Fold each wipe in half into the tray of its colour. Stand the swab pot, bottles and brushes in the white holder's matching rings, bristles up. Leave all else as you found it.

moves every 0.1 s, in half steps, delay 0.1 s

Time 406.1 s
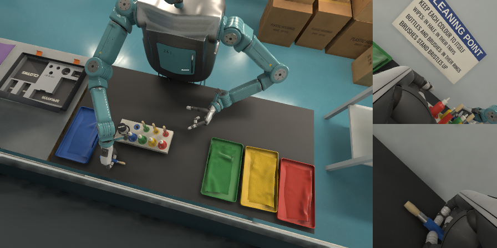C567 R415748302500600500473500404004t518533606i518560607m506544571e407681394 L513714349400500493493500600069t516512623i515399625m506456574e620689401

Rm500500497
hold
Rm500500497
R501502502
R501494502
R501486502i501496499m500501498
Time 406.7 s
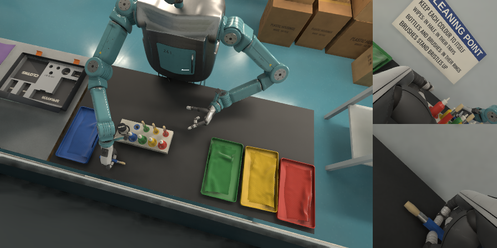C567 R415748302500600500473500404004t518533606i518560607m506544566e407680395 L513714349400500493493500600069t516512623i515399625m506456574e620689401

R500480500
R500480500
R498480501
R498480501
R500480500
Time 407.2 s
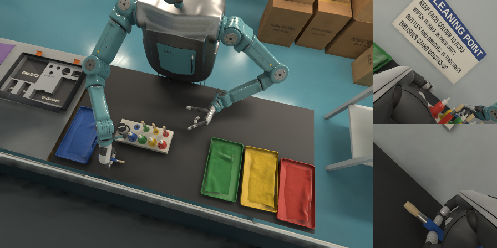C567 R415743302500600500473500404004t518533606i519559607m506545564e404678395 L513714349400500493493500600069t516512623i515399625m506456574e620689401

R502482499
R502482499
R500486500
R498492501
hold
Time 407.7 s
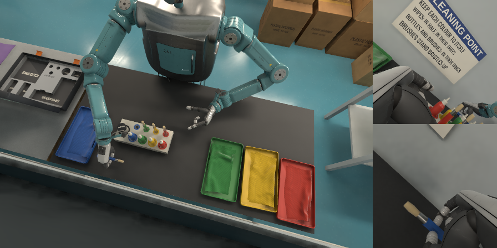C567 R415739302500600500473500404004t518533606i519559607m506545564e403677395 L513714349400500493493500600069t516512623i515399625m506456574e620689401

hold
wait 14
R500492500497498499500
R498482501496496499500
R499472503493494498500
R499466504491492499500
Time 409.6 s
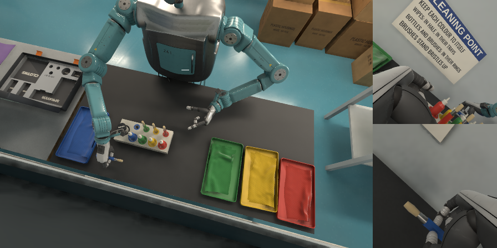C567 R415736302500600498475498403004t518533606i519559607m506545564e402676396 L513714349400500493493500600069t516512623i515399625m506456574e620689401

R498456507488488496500
R497450510487486494500
R497444516483484489500e452482537
R499442520480484486500
R497444522479484484500
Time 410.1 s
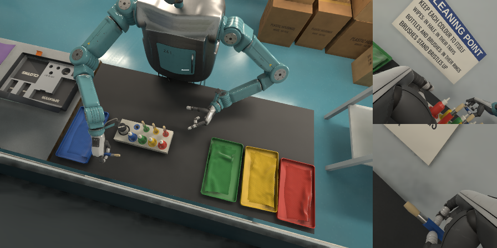C567 R415722305508598484488485402004t518533606i519559607m506545564e389673405 L513714348400500493493500600069t516512623i515399625m506456574e620689401

R497452522479484482500
R498456524480486482500
R499460526480488480500
R501464527481490477500
R501466527481490477500
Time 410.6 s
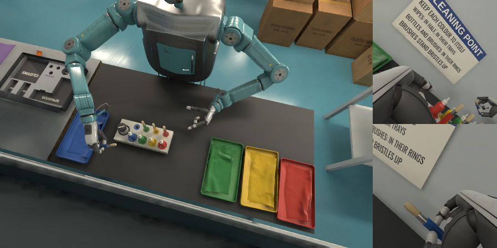C567 R415710311528591468495468405004t518533606i519559607m506545564e380672418 L513714349400500493493500600069t516512623i515399625m506456574e620689401

R501468527481492477500
R501472527481494477500t501503499
R503476526480496475500
R503478526482496475500
R504482528482496475500
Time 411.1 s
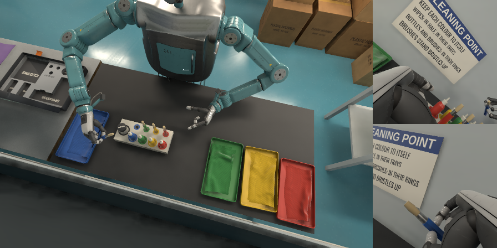C567 R416702318547576455491454412004t518533607i519559607m506545564e374673429 L513714349400500493493500600069t516512623i515399625m506456574e620689401

R504484528482498475500e486490531
R505484526484502474500e486480526
R505484526484504474500e486474520
R508488527483504472500
R508490527485504471500
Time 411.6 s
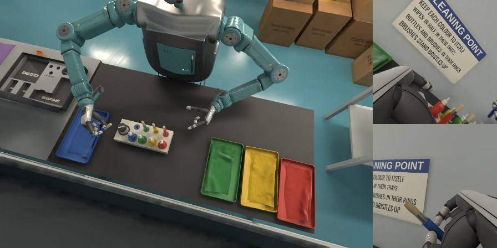C567 R418698324561557445479445419004t518533607i519559607m506545564e371670435 L513714349400500493493500600069t516512623i515399625m506456574e620689401

R510492526486504473500
R510492526488506473500
R511494526488508473500
R511496524488510473500
R508498523490510474500
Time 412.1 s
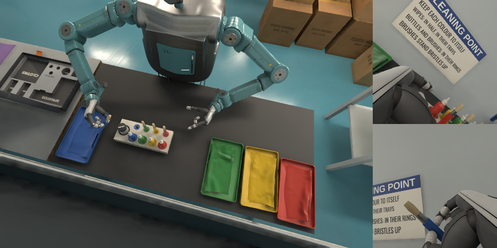C567 R421694331569531435458443429004t518533607i519559607m506545564e371674441 L513714349400500493493500600069t516512623i515399625m506456574e620689401

R510496522492512473500
R513498523492512473500
R513500523494514472500
R512502521494514472500
R514502520497514474500
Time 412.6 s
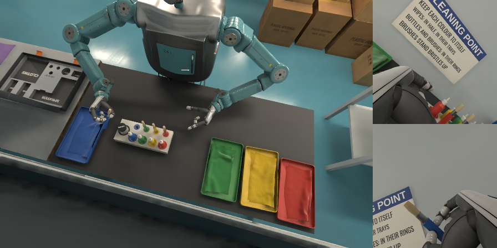C567 R423693336566512426439451437004t518533607i519559607m506545564e372678443 L513714349400500493493500600069t516512623i515399625m506456574e620689401

R514502520497514474500
R513502519499516473500
R515504518501516474500
R517506517501516474500
R518508519504516475500
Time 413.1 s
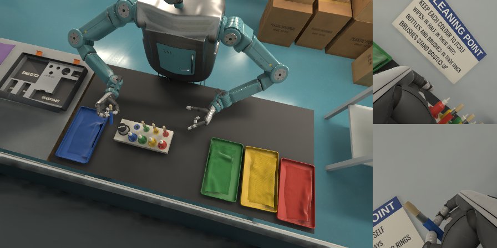C567 R426693341556496417421468448004t518533607i519559607m506545564e374684444 L513714349400500493493500600069t516512623i515399625m506456574e620689401

R519510517504518475500
R521510516506518476500
R523512515509518478500
R524516514510518479500
R530522512512520481500
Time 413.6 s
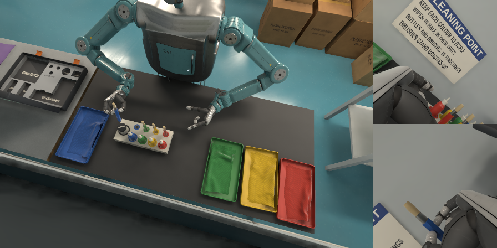C567 R431696345540491409409489460004t518533607i519559607m506545564e380693442 L513714349400500493493500600069t516512623i515399625m506456574e620689401

R534528507515520482500
R541534502516520486500
R540540494515516495500
R538544488513510500500
R531540485508506504500
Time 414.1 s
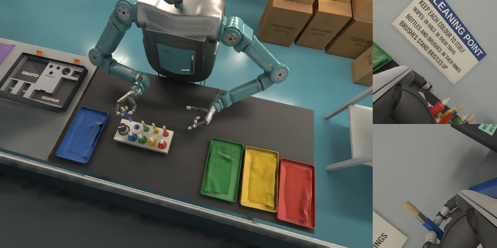C567 R439705345524499403403504476004t518533607i519559607m506545564e392705436 L513714349400500493493500600069t516512623i515399625m506456574e620689401

R522536485506504504500e529514481
R512532491
R503530497
R500524500
R500516500
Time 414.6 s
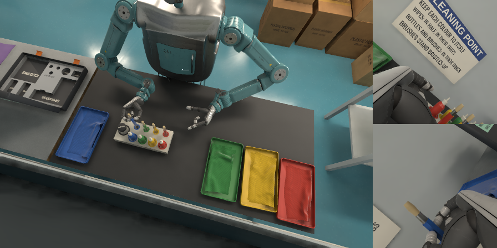C567 R443715343522503402402503478004t518533607i519559607m506545564e399710433 L513714349400500493493500600069t516512623i515399625m506456574e620689401

R500508500
R500504500
hold
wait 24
R500502500
R500506500
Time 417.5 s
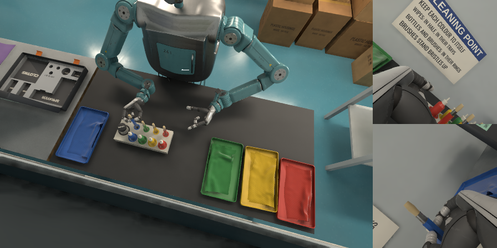C567 R443716343522503402402503478004t518533607i519559607m506545564e399710433 L513714349400500493493500600069t516512623i515399625m506456574e620689401

R500512500
R500514500
R500514500
R500514500
R500514500
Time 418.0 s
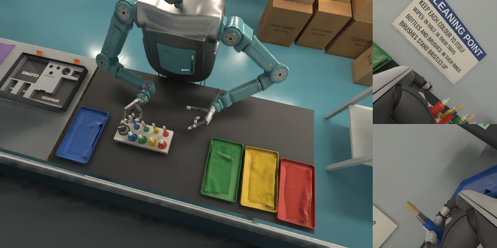C567 R443719343522503403402503478004t518533607i519559607m506545564e400711434 L513714349400500493493500600069t516512623i515399625m506456574e620689401

R500512500
R501512502
R501514502
R500516500
R500514500
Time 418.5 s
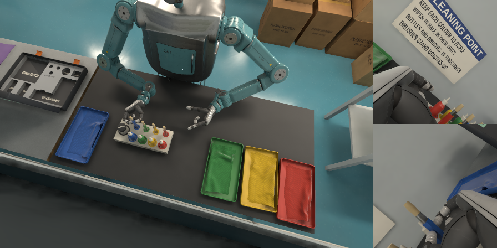C567 R443723343522503402402503478004t518533607i519559607m506545564e401712434 L513714349400500493493500600069t516512623i515399625m506456574e620689401

R500512500
R500510500
hold
hold
R500500500
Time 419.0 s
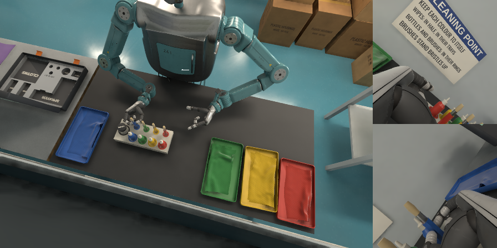C567 R443725343522503402402503478004t518533607i519559607m506545564e402712435 L513714349400500493493500600069t516512623i515399625m506456574e620689401

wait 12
Ri500498499
Rt500501500i500499500
Rt500499500i500501500
Rt500498500i500501500
Rt500498500i500502500
Rt500497501i500503500
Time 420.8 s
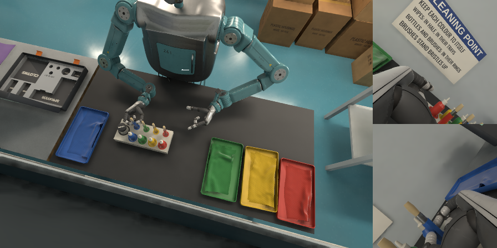C567 R443725343522503402402503478006t518531607i519560608m506545564e402712435 L513714349400500493493500600069t516512623i515399625m506456574e620689401

Rt499494501i499506500m500499502
Rt499495500i499506500m500499505
Rt499497499m500500506
Rm500500506
Rm500500505
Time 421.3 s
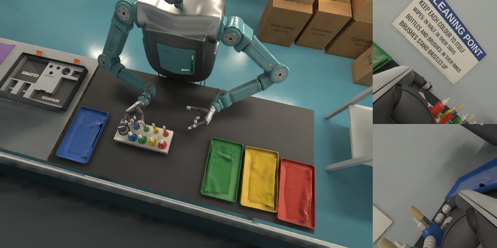C567 R443725343522503402402503478015t517525607i518567608m506544570e402712435 L513714349400500493493500600069t516512623i515399625m506456574e620689401

hold
Rm500500502
hold
hold
hold
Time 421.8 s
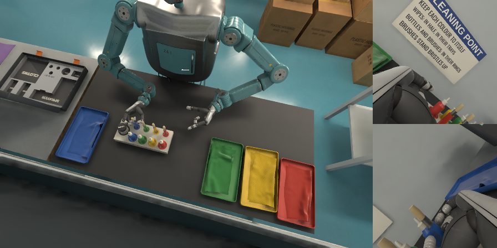C567 R443725343522503402402503478015t517525607i518567608m506544574e402712435 L513714349400500493493500600069t516512623i515399625m506456574e620689401

hold
R499500503
R498498507
R498498511e492496501
R497496516
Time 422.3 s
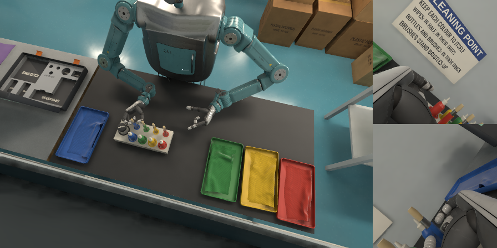C567 R443725344522503403402503478015t517525607i518567608m506544574e401712435 L513714349400500493493500600069t516512623i515399625m506456574e620689401

R494494519
R493494522
R490494525498498501500
R489492528498496501500
R484490527500494500500
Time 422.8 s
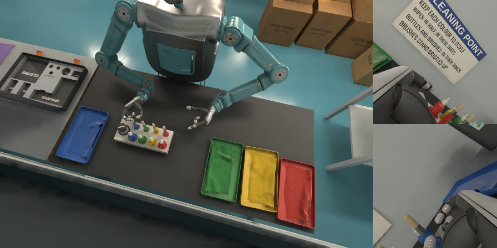C567 R441723349523503403403502477015t517525607i518567608m506544574e398711438 L513714349400500493493500600069t516512623i515399625m506456574e620689401

R482488526500494500500
R479488525498492501500
R477488523498492501500t500498500i499503500
R476488522498490501500t499493500i499509500
R473488520498490501500t498488505i498513505
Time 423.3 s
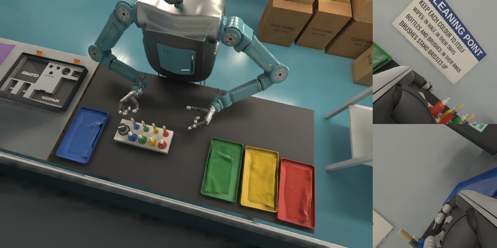C567 R436720356529502404404502471017t517524607i517569608m506544574e390705445 L513714349400500493493500600069t516512623i515399625m506456574e620689401

R473488520498490501500t497485512i498516513
R475488520498490501500t499485515i499514516
R475488520498490501500t500482512i500515511
R475488520500490500500t503481506i501513505
R473488520500490500500t502485501i500511500
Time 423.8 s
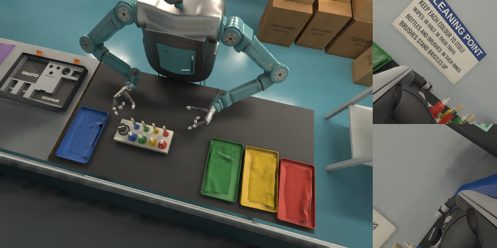C567 R429717362539501408408501461059t516497624i515597625m506544574e380694453 L513714349400500493493500600069t516512623i515399625m506456574e620689401

R473488520498490501500t499492499i500508498
R475488520498490501500t498496499
R477488519498490501500
R476490517498492501500
R478490516500492500500
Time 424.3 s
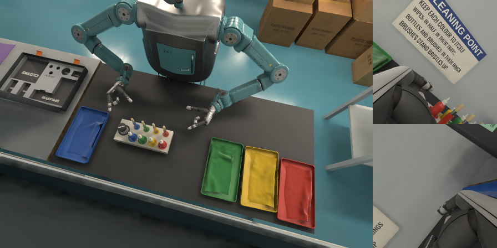C567 R423714367547500412412500453069t515488623i515601625m506544574e374684459 L513714349400500493493500600069t516512623i515399625m506456574e620689401

R483492513500494500500
R486494509500494500500
R490496508
R493496505498498501500
R497498503
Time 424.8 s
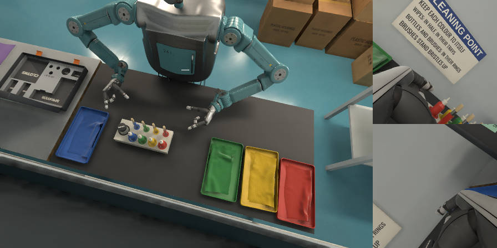C567 R420712370551501414414500449070t515488623i515601625m506544574e372679462 L513714349400500493493500600069t516512623i515399625m506456574e620689401

hold
hold
hold
hold
hold
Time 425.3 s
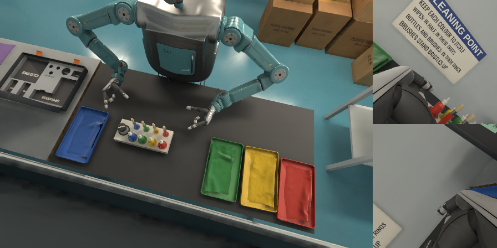C567 R420712370551500414414500449070t515488623i515601625m506544574e371678462 L513714349400500493493500600069t516512623i515399625m506456574e620689401

hold
hold
hold
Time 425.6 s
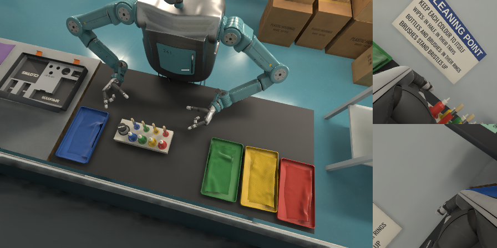C567 R420712370551500414414500449070t515488623i515601625m506544574e371678462 L513714349400500493493500600069t516512623i515399625m506456574e620689401

hold
hold
hold
hold
hold
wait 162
done
